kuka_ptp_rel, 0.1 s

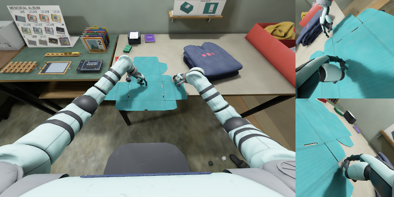R joints 35 33 -23 88 50 -76 42, 581 -227 811, 3 0 -100, 99 17 3, 0, tips 28 66 79, 24 92 102, 4 34 54. L joints 57 14 -29 61 80 -94 -9, 564 49 821, -8 20 -98, -33 92 21, 0, tips 27 -65 79, 24 -92 102, 4 -34 54. Torso joints 249. Base. Head -1 52. Camera 124 -1 1360, 52 -1 -85, -2 -100 0

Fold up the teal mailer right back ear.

R: PTP_REL {A1 -0.06, A2 -0.09, A3 -0.06, A4 0.00, A5 -0.16, A6 0.08, A7 0.04}
